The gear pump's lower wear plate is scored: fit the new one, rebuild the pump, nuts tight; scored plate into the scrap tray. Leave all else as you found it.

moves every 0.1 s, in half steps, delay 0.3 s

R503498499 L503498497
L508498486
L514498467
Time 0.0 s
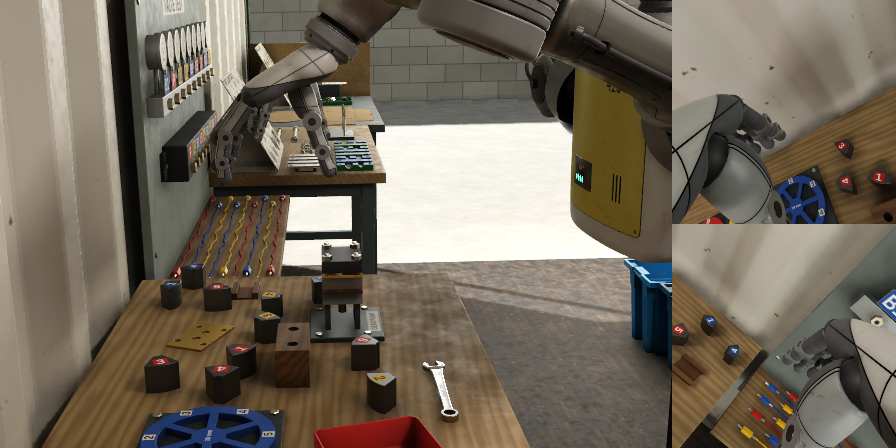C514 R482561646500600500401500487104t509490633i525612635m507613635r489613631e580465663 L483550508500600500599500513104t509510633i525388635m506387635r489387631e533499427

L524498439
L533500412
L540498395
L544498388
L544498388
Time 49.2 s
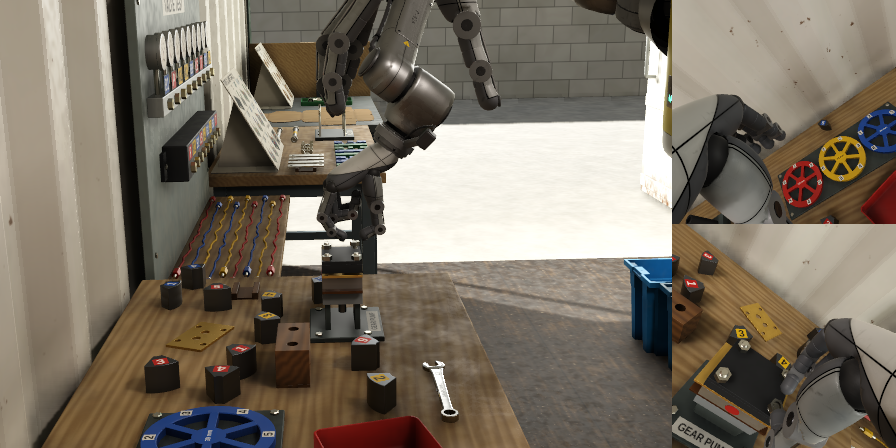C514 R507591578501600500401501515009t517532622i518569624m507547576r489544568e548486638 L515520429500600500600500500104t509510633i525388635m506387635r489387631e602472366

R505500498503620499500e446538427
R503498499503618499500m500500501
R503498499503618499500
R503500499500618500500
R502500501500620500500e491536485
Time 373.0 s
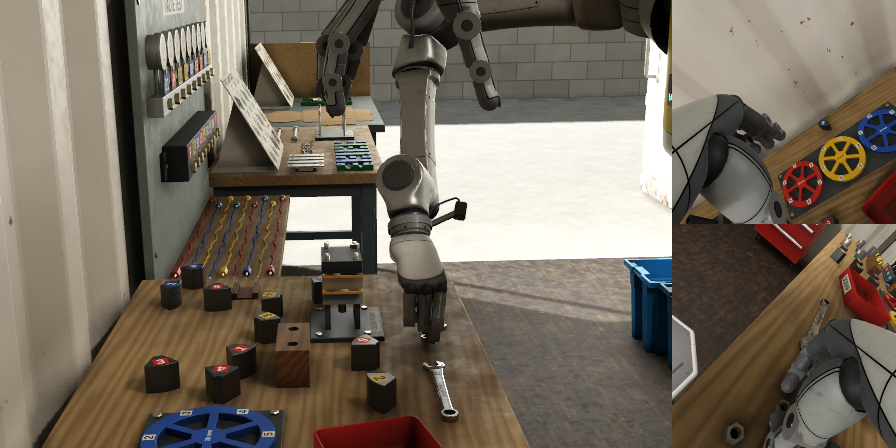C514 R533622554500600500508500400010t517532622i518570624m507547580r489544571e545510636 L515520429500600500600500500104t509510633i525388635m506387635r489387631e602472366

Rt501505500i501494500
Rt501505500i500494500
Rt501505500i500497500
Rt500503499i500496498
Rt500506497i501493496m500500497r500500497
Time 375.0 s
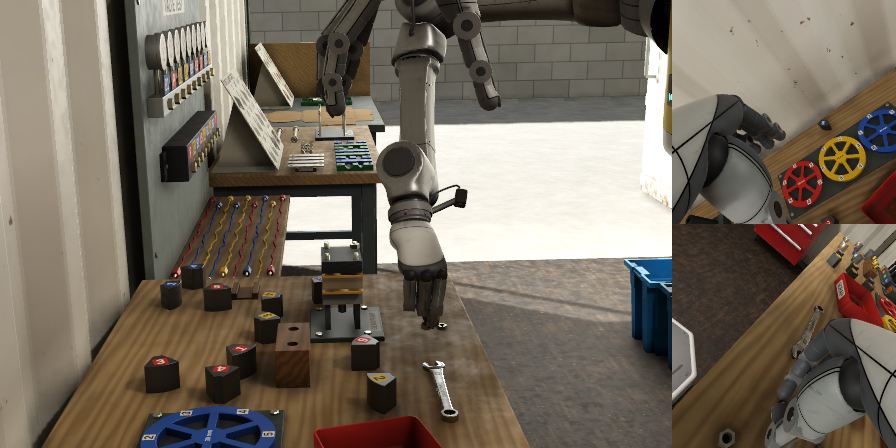C514 R533617554500600500508500400000t518539623i519562625m507547571r489545563e545505637 L515520429500600500600500500104t509510633i525388635m506387635r489387631e602472366

R499456493500424500500t500506498i501494497r500501500
R498444490500402500500t500507498i501493497r500501499e451456427
R496438489501388498500t500508497i501492496m500501499r500501498e455468428
R496438494503384499500t501508497i502491496m500501498e455474418
R495440496503382499500t501509496i502491495m500501498r500501498e452466399
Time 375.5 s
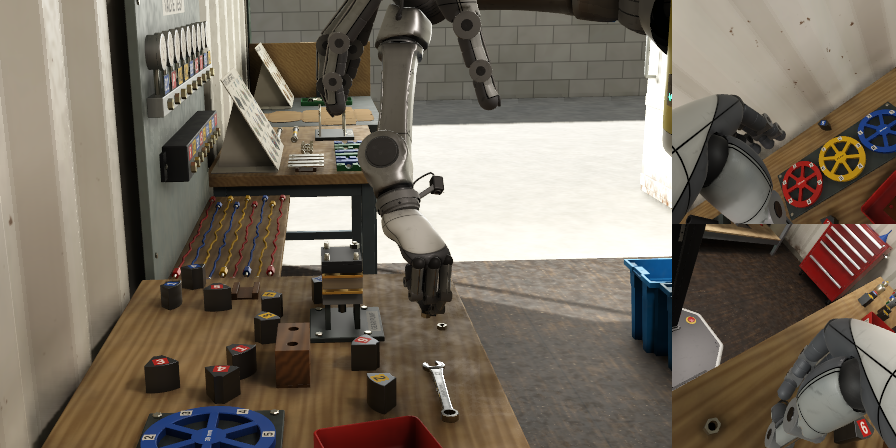C514 R533611553499600499546499411000t518539623i519562625m507547571r489545563e539498630 L515520429500600500600500500104t509510633i525388635m506387635r489387631e602472366

R494444498503382499500t501510496i502490494
R492448499503382499500t501510496m500500499
R488452502504382500500t501510496
R484456506504382500500t501510496e481454403
R481462509502382501500t500510496e490450411
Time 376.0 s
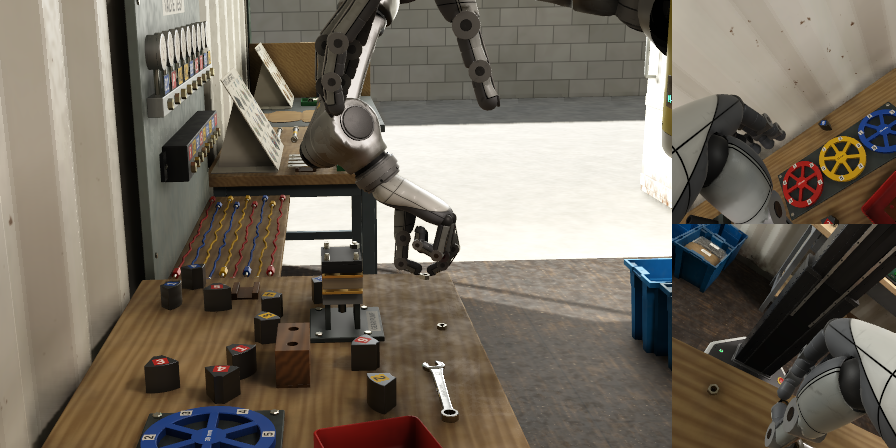C514 R531595552500600499600500506000t518539623i519562624m507549568r489547561e527486604 L515520429500600500600500500104t509510633i525388635m506387635r489387631e602472366

R477468514502384501500t500510496e497452425
R471474518503382499500t500510496e503454438
R460480522502382501500t500510496e507454453
R452488525502382501500t500510496
R445494527502382501500t500510496
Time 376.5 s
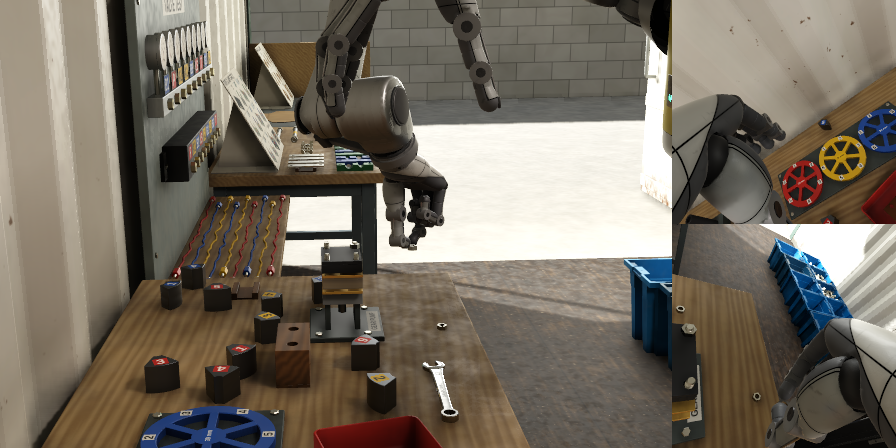C514 R525586554500600499544501590000t518539623i519562624m507548568r489547561e525473585 L515520429500600500600500500104t509510633i525388635m506387635r489387631e602471366

R441498527501382503500t500510496e512478523
R439502526501382503500t500510496e514486554
R441504527501384503500t500510496e518498586
R446510525499386502500t500510496e522510605
R452514521499392502500t500510496e528516608
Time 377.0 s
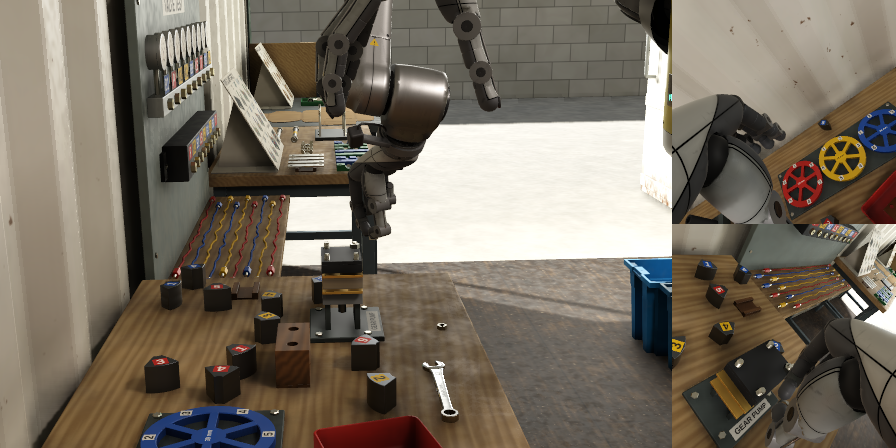C514 R510585560501600500443501582000t518539623i519562624m507548568r489547561e529465588 L515520429500600500600500500104t509510633i525388635m506387635r489387631e602472366

R467516516498414504500t500510496e527524594
R483516510498440504500t500510496e520524570
R494508504499468502500t500510496e510516537
R499502502499488502500t500510496e503508512
Rt500509497i502491496
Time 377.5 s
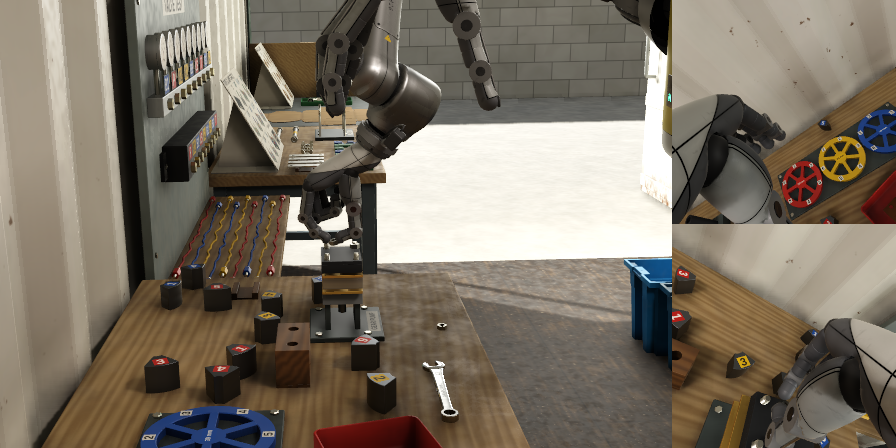C514 R499589565501600500401501513000t518539623i519562624m507548568r489547561e535468612 L515520429500600500600500500104t509510633i525388635m506387635r489387631e602472366

Rt499506498i501494497
Rt500505498m500500501r500499501
R503500503t500505498m500500502
Rt499505498r500499502
R503500503t499505498m500499502
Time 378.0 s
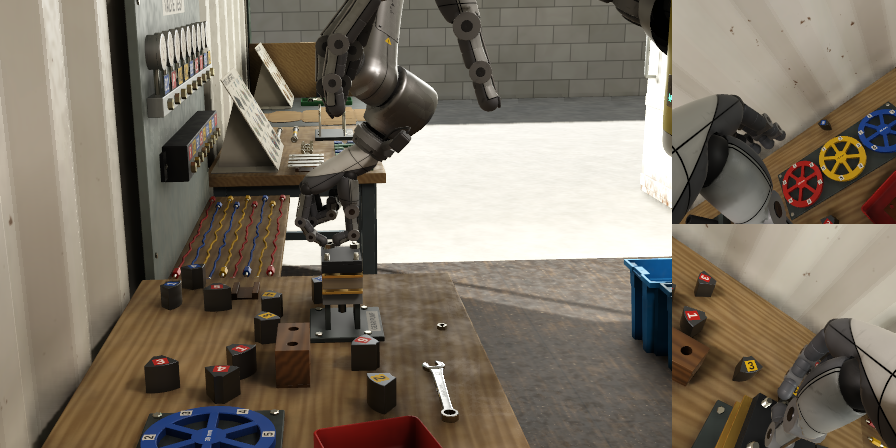C514 R498589565500600500400500508000t518539623i519562624m507548568r489546561e535469613 L515520429500600500600500500104t509510633i525388635m506387635r489387631e602472366

R503500503t499505498
Rt499505498i501495498r500500501
Rt499506498
Rt499505498
R501498498t499505498
R499498493t499505498
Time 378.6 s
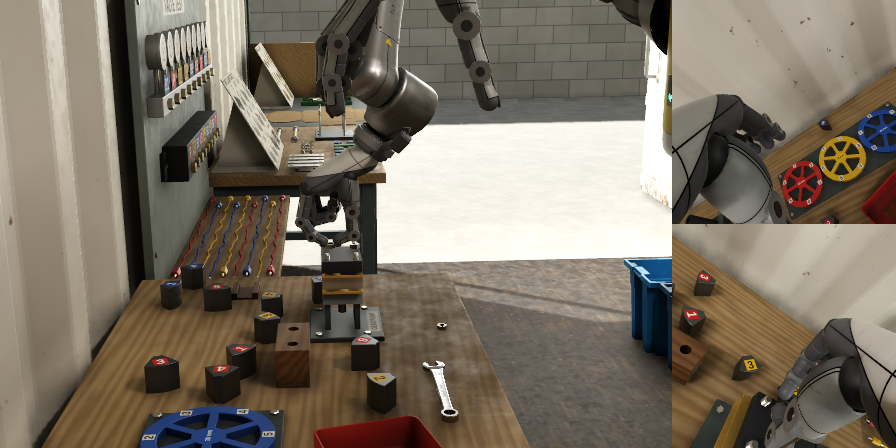C514 R498589565500600500400500508000t518539623i519562624m507547571r489545563e535469614 L515520429500600500600500500104t509510633i525388635m506387635r489387631e602472366

R497498488t499505498
R495500487t499505498
R496502489t499505498
R500504496t499505498
R502504501t499505498
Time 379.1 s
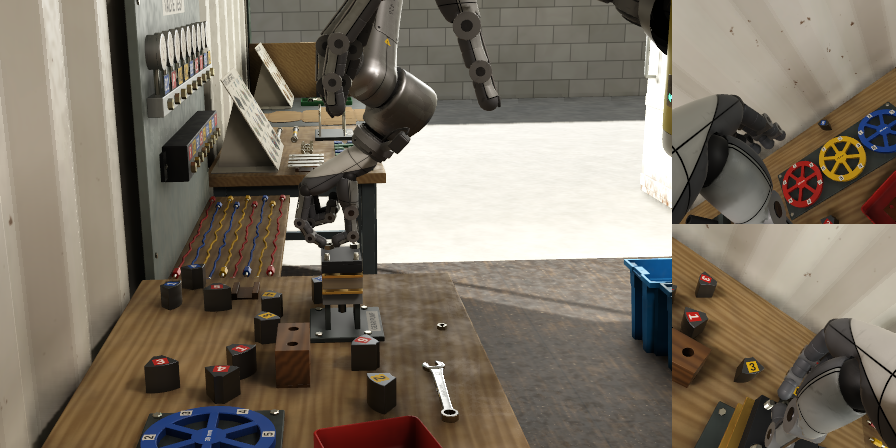C514 R497589563500600500400500508000t518539623i519562625m507547571r489546563e534469612 L515520429500600500600500500104t509510633i525388635m506387635r489387631e602472366

R503504503t499505498
R504504502t499505498
R504504502t499505498i501494497
R502504501t499505498
R501504503t499505498
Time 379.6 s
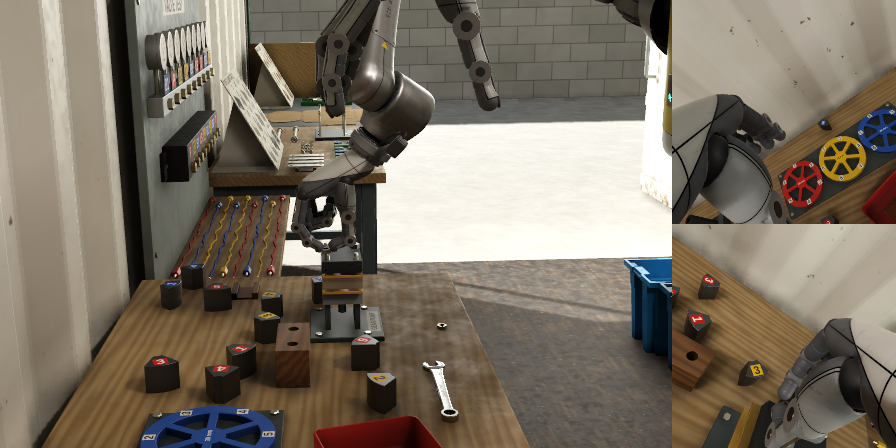C514 R497590562500600500400500508000t518539622i519562625m507547571r489546563e534470611 L515520429500600500600500500104t509510633i525388635m506387635r489387631e602472366

R503504503t499505498
Rt499506498
Rt499507498
Rt499507498i501493497m500501499r500500499
Rt499508497i501492496m500501498r500501498
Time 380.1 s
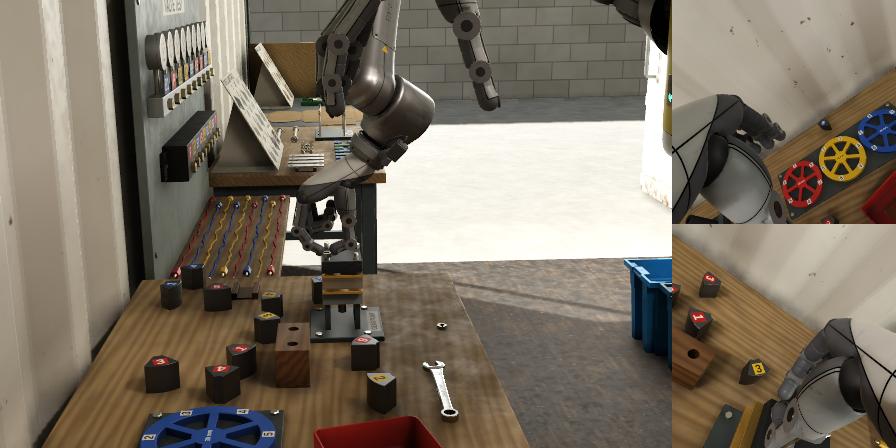C514 R497592562500600500400500508000t518539622i519561624m507547571r489546563e533472611 L515520429500600500600500500104t509510633i525388635m506387635r489387631e602472366

Rt500510497i502491496
R503502503t500511496i502490495m500500498r500501498
R501504503500518500500t500511496
R501506503500550500500t499510496
R498508504500582500500t499510496e471532455
R500508504500604500500t500510496e468538443
R502506505500616500500t500511497m500501500e470546448
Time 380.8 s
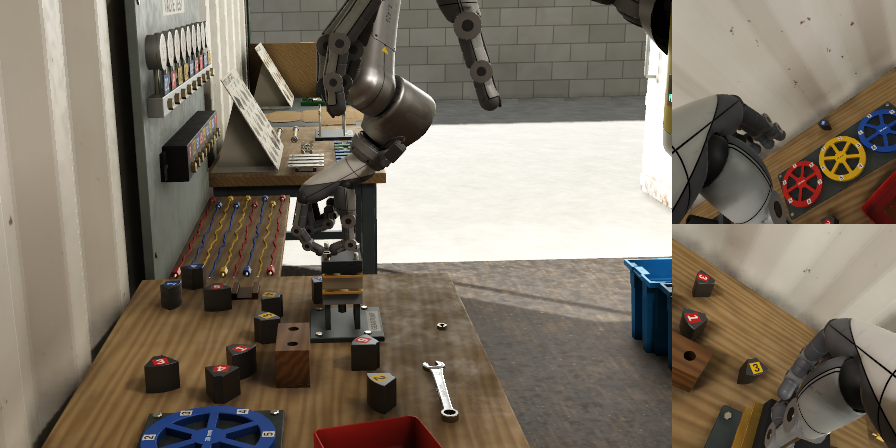C514 R497592562500600500403500523000t518539623i519561624m507548568r489547560e532473609 L515520429500600500600500500104t509510633i525388635m506387635r489387631e602472366

R504506506501618498500t500511496
R504506506501618498500t500511496
R507506505500620500500t500511496
R507506503499620502500t500511496e488554482
R510506502498618499500t500511496
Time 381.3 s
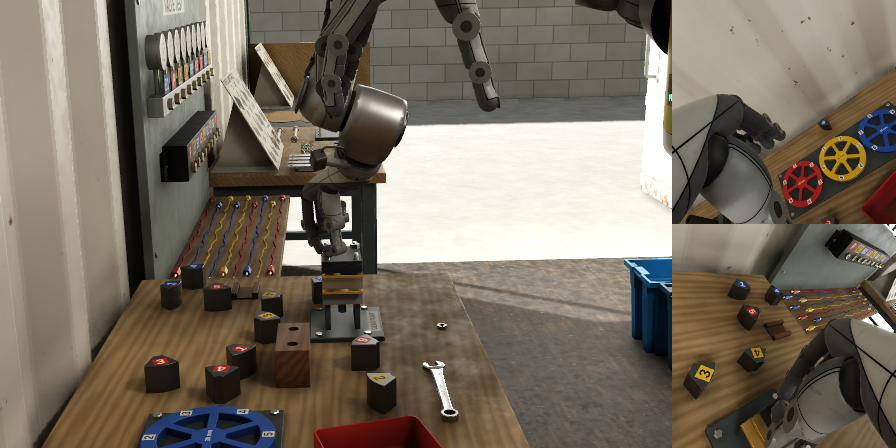C514 R496592562500600500468500595000t518538623i519561624m507549568r489547560e525484598 L515520429500600500600500500104t509510633i525388635m506387635r489387631e602471366

R508506501498620499500t500511496
R509504499498620499500t499511496i501491496
R507504499500620500500t499511496
R505504498500620500500t500511496
R505506498497618501500t500511496
